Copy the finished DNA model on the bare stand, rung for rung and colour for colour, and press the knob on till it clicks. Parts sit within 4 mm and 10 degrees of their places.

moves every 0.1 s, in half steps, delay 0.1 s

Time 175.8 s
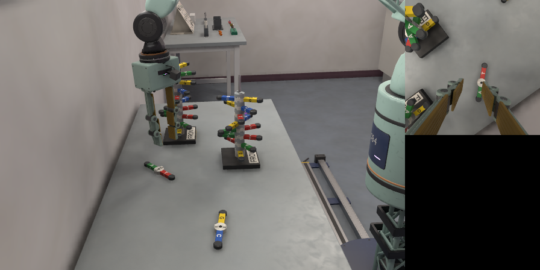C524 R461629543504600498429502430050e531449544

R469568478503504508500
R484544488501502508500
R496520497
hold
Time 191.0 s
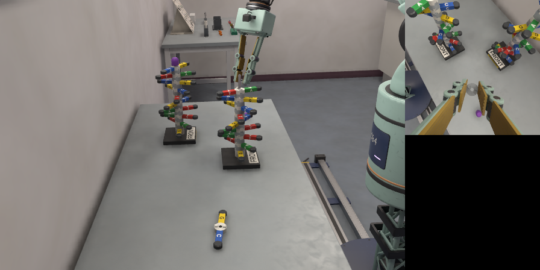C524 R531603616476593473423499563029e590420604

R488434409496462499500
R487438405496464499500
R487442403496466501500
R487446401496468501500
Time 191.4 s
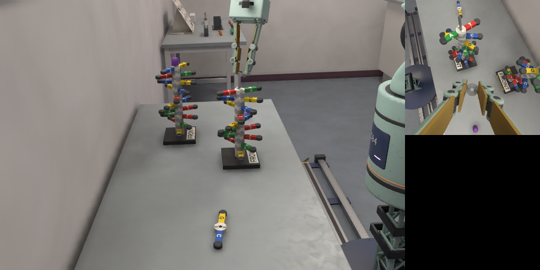C524 R529589597485593468409499542029e593412588

R487448399494468501500
R484454397494472499500
R484458395494474499500
R484464393496478501500
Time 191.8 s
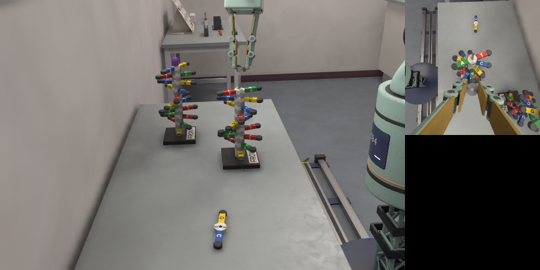C524 R526579576492593465403500522029e596406573

R484470397496480501500
R488480413494486501500
R492492437494490501500
R496500466
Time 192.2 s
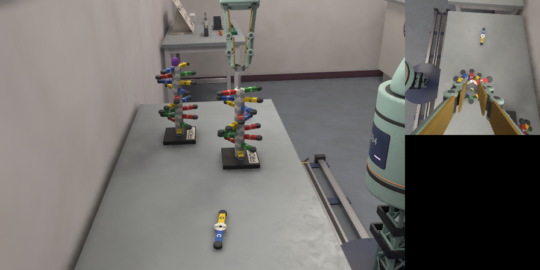C524 R523573556496594465401500510029e597404561

R496504486
hold
hold
hold
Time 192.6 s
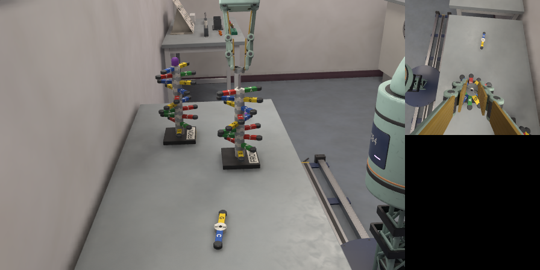C524 R523574554496593463400500509029e596404560

hold
R500504500
R500508502
R498512502
R498512500
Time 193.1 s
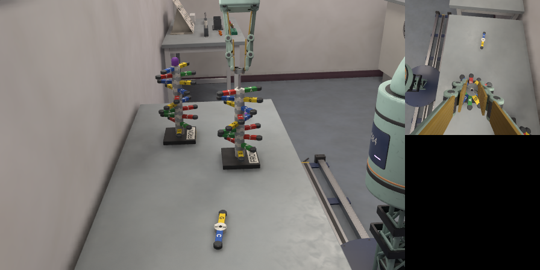C524 R523575554496593463400500509029e595404561

R500510500
R502510500
R500510500
R500508500
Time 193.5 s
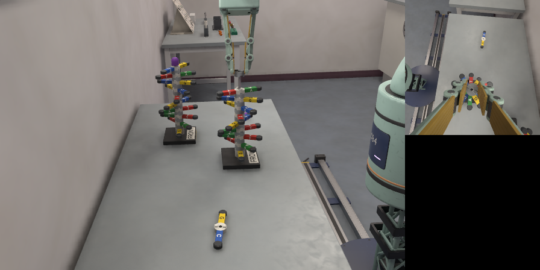C524 R523577554496593463400500509029e594405561

hold
hold
hold
R500518500
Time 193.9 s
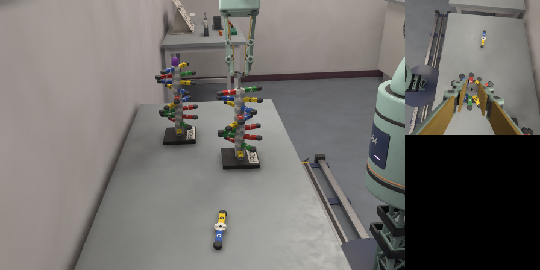C524 R523578554496593463400500509029e593405562

R500536500
R498544500
R500536500
R500526500
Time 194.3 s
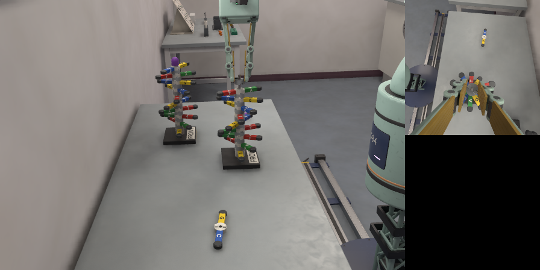C524 R523584554497593462400500509029e588408564

R500518500
R500508500
hold
hold
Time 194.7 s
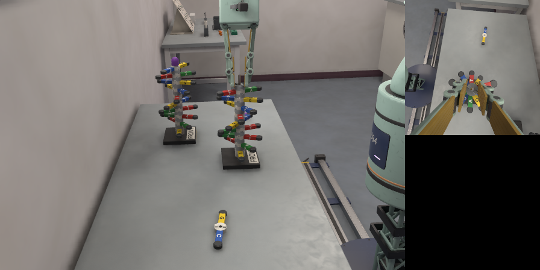C524 R523587554496593463400500509029e585409565

R500500500
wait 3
R500500500500500500521
hold
hold
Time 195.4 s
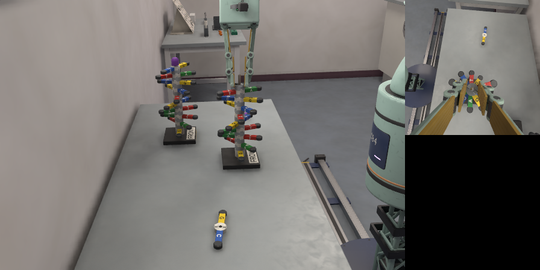C524 R523587554496593463400500509029e585409564

hold
hold
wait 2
R499498496
R497496480
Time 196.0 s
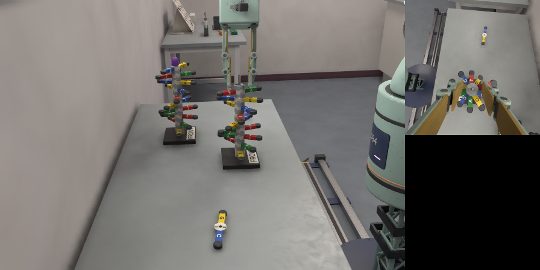C524 R523587554496593463400500509050e585409564

R495496444498500500500
R492500412
R492508394496500501500
R489514390494502501500
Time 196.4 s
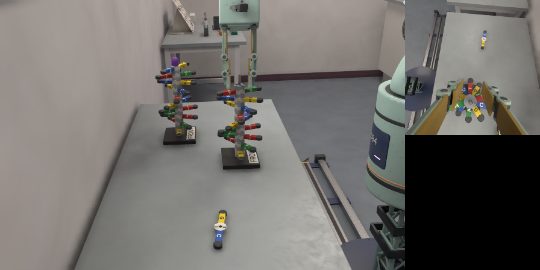C524 R522587544497593462400500509050e585409559

R486520393492502501500
R484526393492502501500
R480536396490502501500
R477548402488502502500
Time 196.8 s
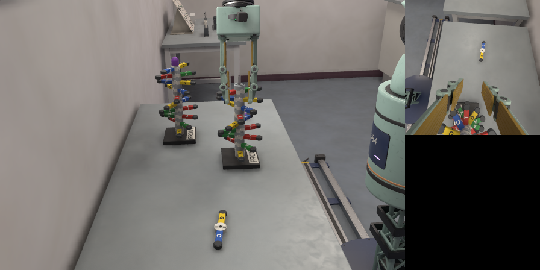C524 R519591522496592460400500510050e579410548

R473562415486504504500
R472572423484504504500
R470580429486504504500
R469582432488502504500
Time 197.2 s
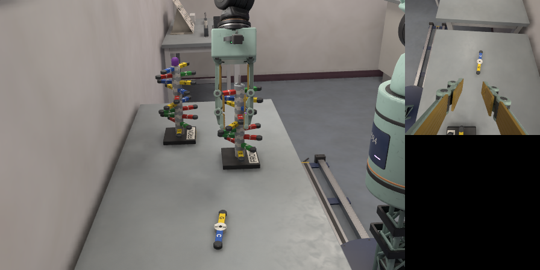C524 R514603503495589455401501511050e564419541

R472580429490502503500
R474576425492504503500
R475574419492504503500
R477570416
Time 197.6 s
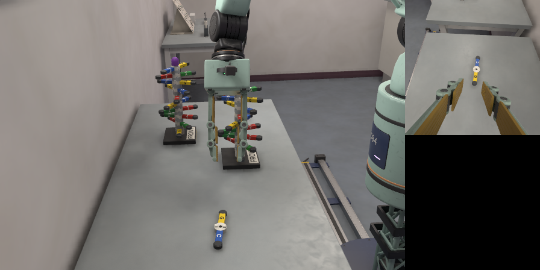C524 R508620488495586450401501512050e547433533

R479570416494502503500
R481564416
R484560423497502504500
R488548439497502504500
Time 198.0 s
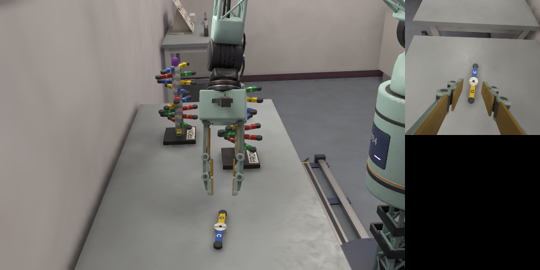C524 R504634471494585448401501513050e535447520

R493532465
R496516486
R500504498
R498502500
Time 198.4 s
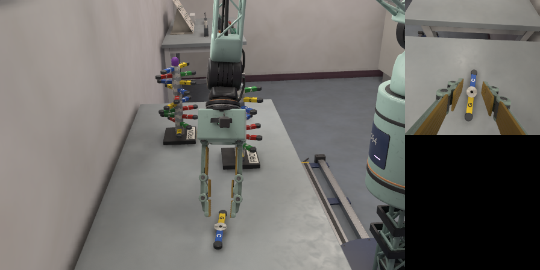C524 R502641462493584447401500514050e531454512

hold
hold
R498522500
R498542500
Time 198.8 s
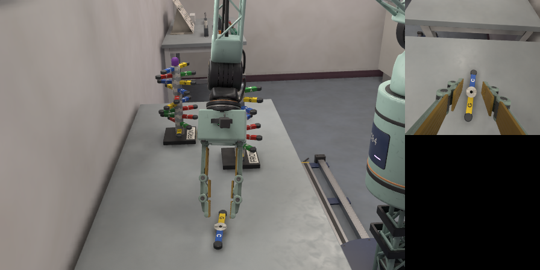C524 R502641462492584446401500514050e530454512

R498548500
R500534502
R500516502
hold
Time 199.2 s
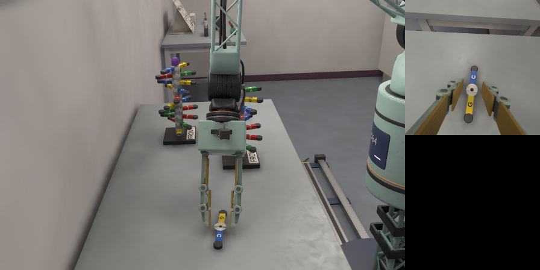C524 R502649463492584446401500514050e525461512

hold
hold
R500500498500500500470
hold
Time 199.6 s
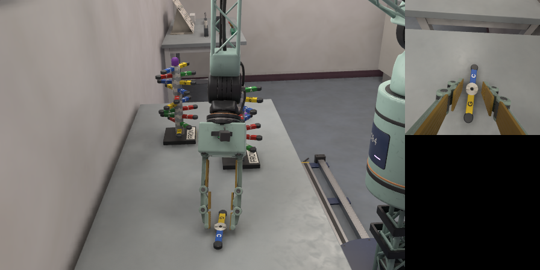C524 R502650463492584446401500514050e525462511

hold
hold
hold
hold
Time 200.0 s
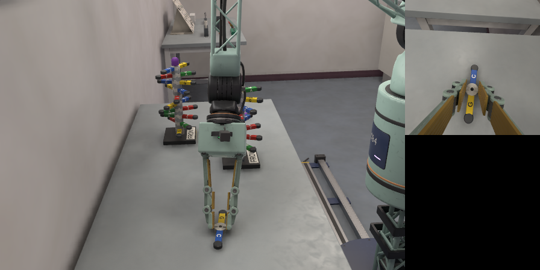C524 R502650462492584446401500514031e525462511

hold
hold
R501480506500502500500
R502458516
R509432535500506498500
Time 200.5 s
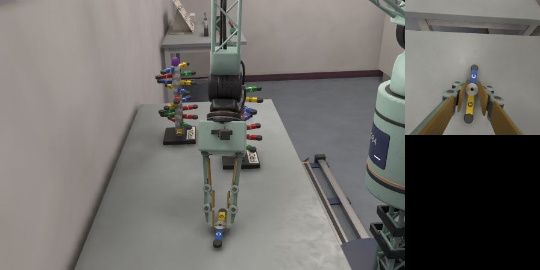C524 R502648463491584446401500515031e525461512

R513418553500510498500
R517412566500512498500
R520416572500512500500
R520422574500512498500
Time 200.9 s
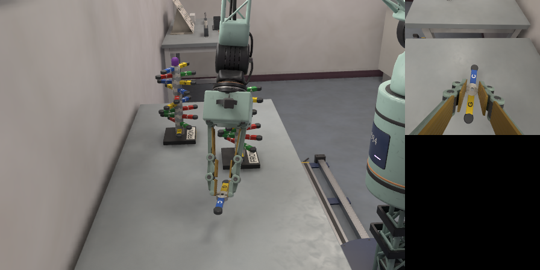C524 R505631475487584447403499523031e536446521

R524422575500514498500
R524422575500514498500
R526422575502516498500
R528422575502516498500
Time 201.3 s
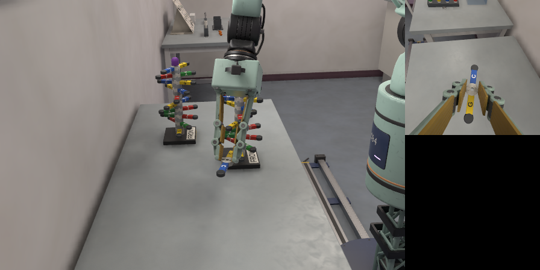C524 R510614490481583448405499533031e550431534

R530424573502516498500
R530424575502516498500
R530424575502516498500
R529426579500516498500
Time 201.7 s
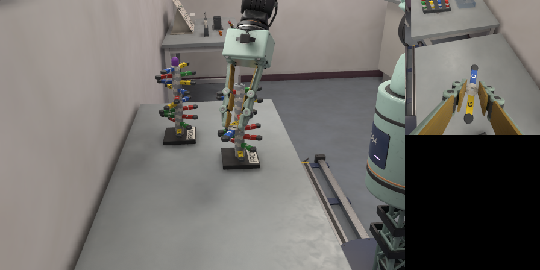C524 R516598506475584451410499544031e569416544

R525430581500514498500
R522434588500512498500
R518440592502510498500
R513450599502510498500
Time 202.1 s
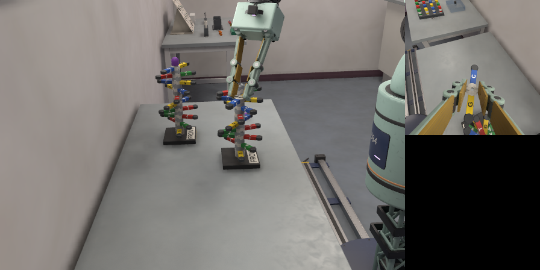C524 R521583523471583453415500553031e589406552

R510456604502508498500
R504464606502508498500
R504470604504506497500
R501484585504504499500
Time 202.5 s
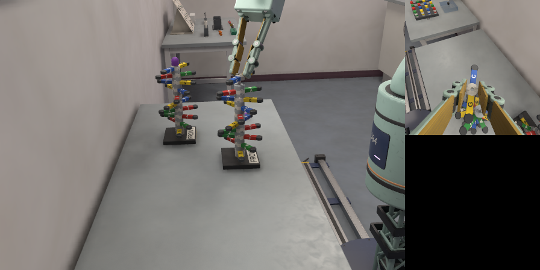C524 R523574544468583454418501558031e602401560

R498496563504504499500
R496504533
R498506514
hold
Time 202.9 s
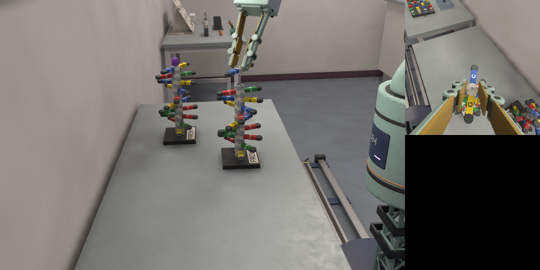C524 R523573555468584455419500559031e605401565

hold
hold
hold
R500506502
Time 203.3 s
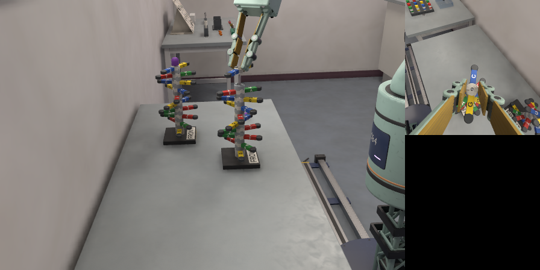C524 R523574555468584456419500559031e605401565

R500510502
R500512500
R500512500
R500512500
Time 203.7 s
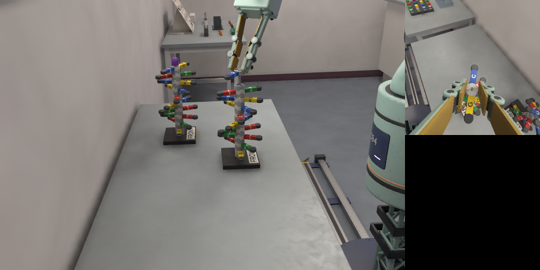C524 R523576555468584456419500559031e603402566

R500512500
R500510500
hold
hold
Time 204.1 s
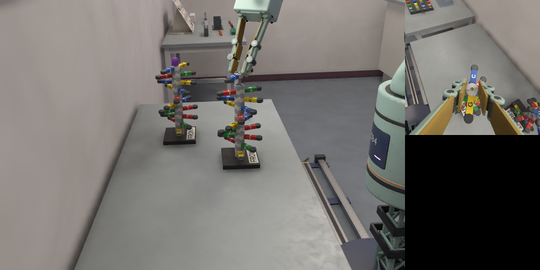C524 R523578555468584456419500559031e601403567

hold
R500516500
R500532500
R500536500
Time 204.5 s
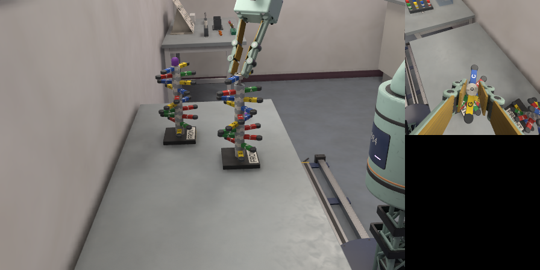C524 R523580555468584456419500559031e600403567

R500524500
R500510500
hold
R500502500
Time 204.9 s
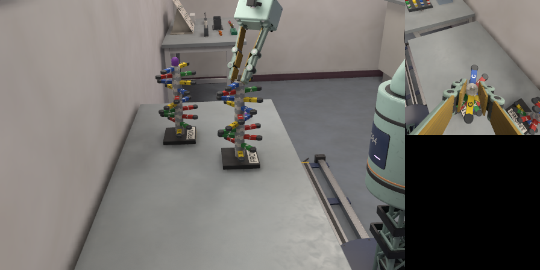C524 R523584555468584456419500559031e595406570

hold
hold
R500502500500500500513
hold
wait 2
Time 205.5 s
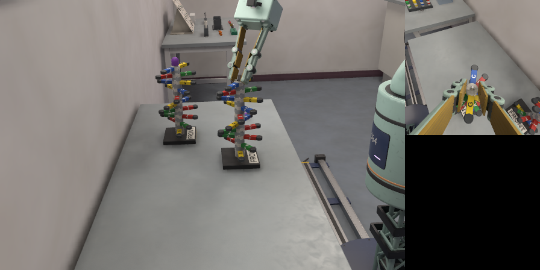C524 R523584555467584456419500559031e595406570

hold
hold
hold
hold
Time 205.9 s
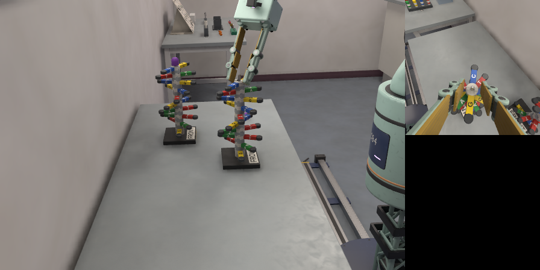C524 R523584555468584456419500559044e595406570

R503496504
R513478519
R521462538
R530458559502498498500
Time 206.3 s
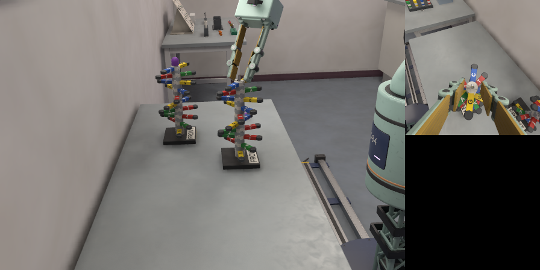C524 R525582557467584456419500559044e597405570

R530470573
R529492585503496496500
R527514595505494495500
R521538598507492493500
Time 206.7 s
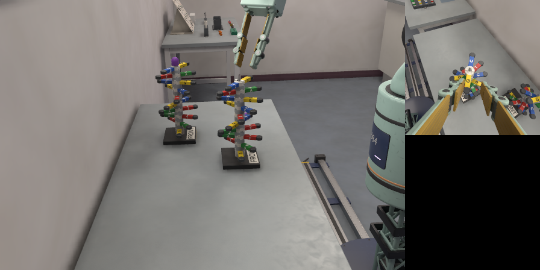C524 R531577573469585457418499558044e606403574

R519552596509490493500
R514564593511488492500
R510572589513488492500
R507578586515488492500
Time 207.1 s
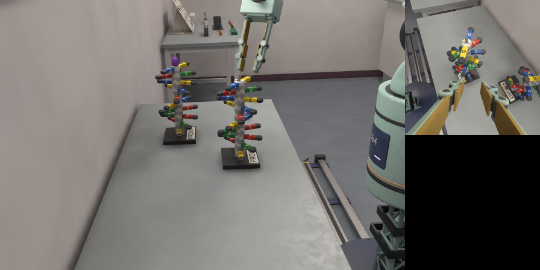C524 R534587592475587458414500551044e600409588

R507578584517486492500
R507578584519486491500
R505580584519484491500
R505580582519484491500
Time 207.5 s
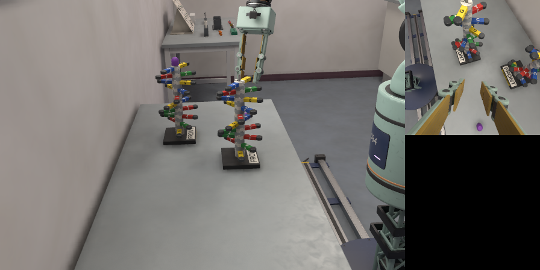C524 R536603610484592464409500542044e590419602

R503580582519484493500
R505578582519484493500
R505580582520486495500
R503582582518488496500
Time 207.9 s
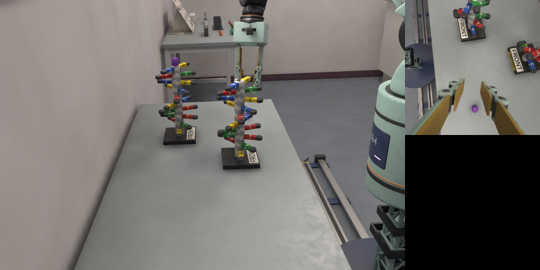C524 R537619627492596472405501531044e581430614

R502582576516490496500
R499578569514492498500
R501570554512494498500
R503550534
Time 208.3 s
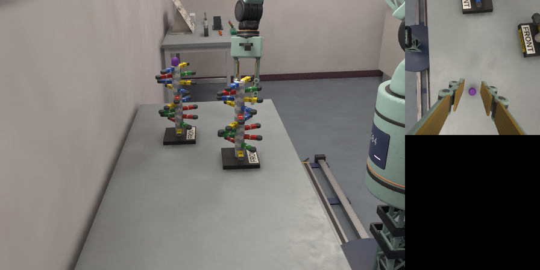C524 R537635642495597478403501524044e574443625

R500530514
R498512502
hold
R500502500
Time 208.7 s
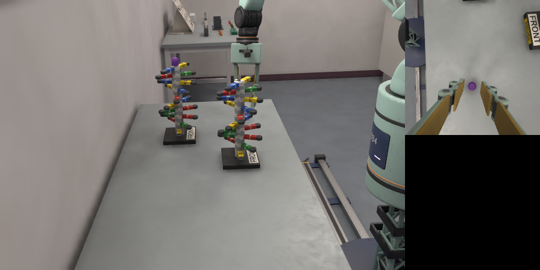C524 R537640645496598480403500524044e571448629

R502500500502500500500
hold
hold
R500522502
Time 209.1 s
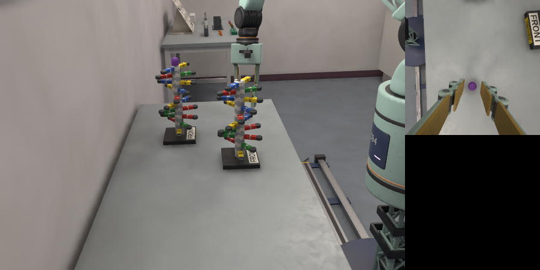C524 R537641645496598481403500524044e571448629

R498542502
R498550500
R500534500
R502518500
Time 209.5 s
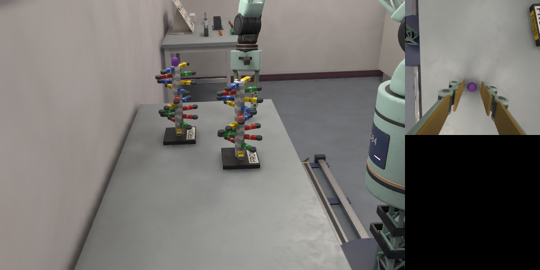C524 R537648645496598481403501524044e568453632

hold
hold
hold
R500500500500500500460
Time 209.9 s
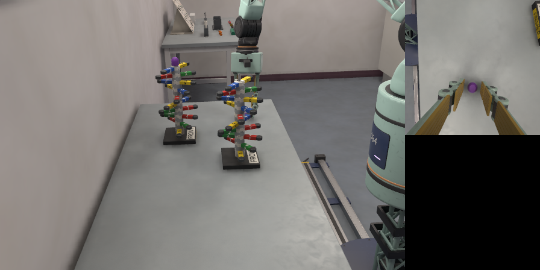C524 R537650645496598481403500524044e567455633

R500500500500500500460
R500500500500500500460
R500500500500500500470
hold
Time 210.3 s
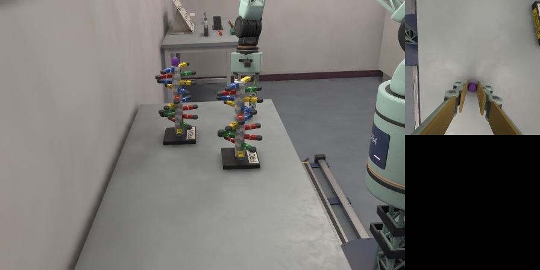C524 R537650645496598481403500524025e567455633

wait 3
R499482494
R498460484
R493434465
R491420449
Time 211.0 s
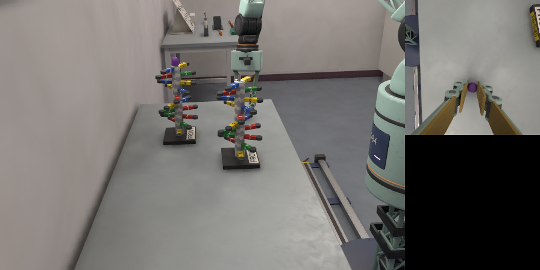C524 R537646643496598481403500524025e568452631

R489412435
R489414429
R486418427
R488418427
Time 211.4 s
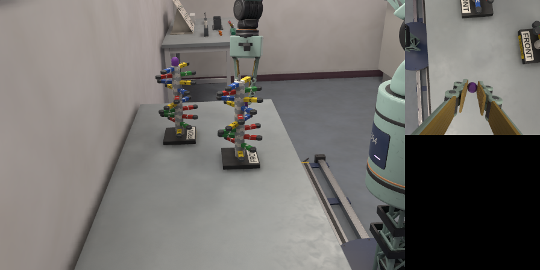C524 R535629631495598483403499524025e572436615

R486418427
R488420425
R486420425
R488420425
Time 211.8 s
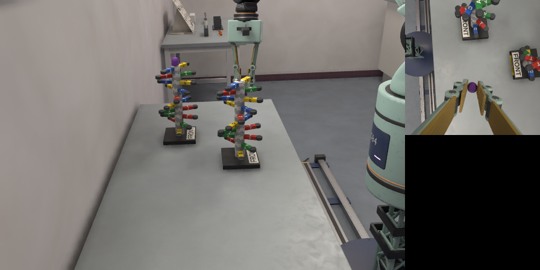C524 R532612616495598483403500524025e579423598

R488420423
R488422423
R487424421
R487430417
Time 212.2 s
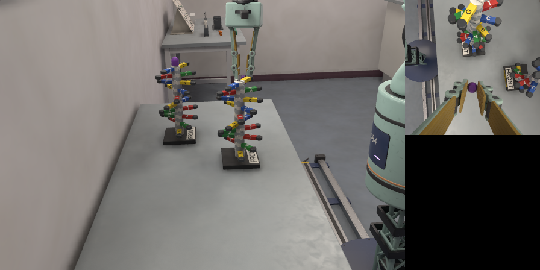C524 R530595601496598483403500524025e587412582

R486436411
R484442407
R485450401
R485456399
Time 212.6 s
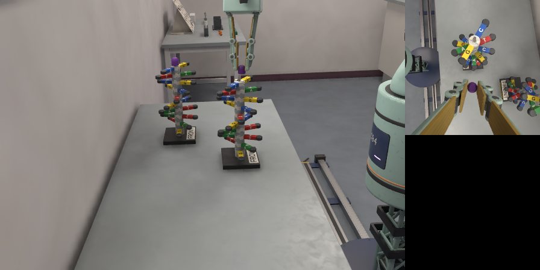C524 R527582583496599483403500524025e596405567

R484464395
R485470399
R487484419
R490494443
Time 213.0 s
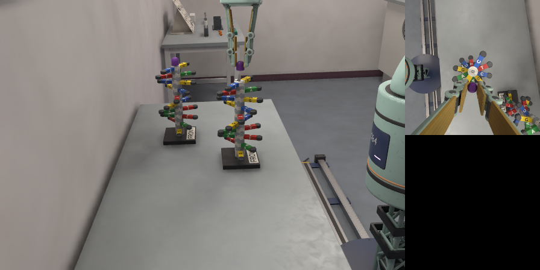C524 R524574562496599484403500524025e602401555

R494502471
R496504488496500501500
hold
R500502500
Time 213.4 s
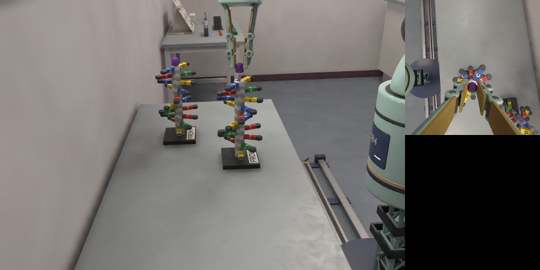C524 R523573554496598482403500524025e602401552

hold
hold
hold
R498504500
R498510500
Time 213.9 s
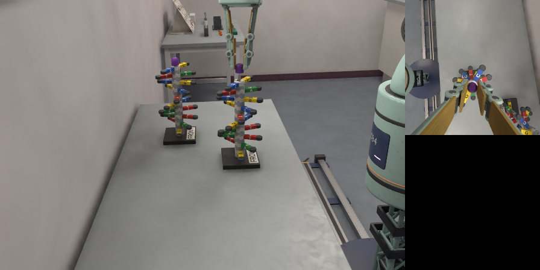C524 R523573554496598482403500524025e601401552

R500514500
R502512500
R500512500
R500512500
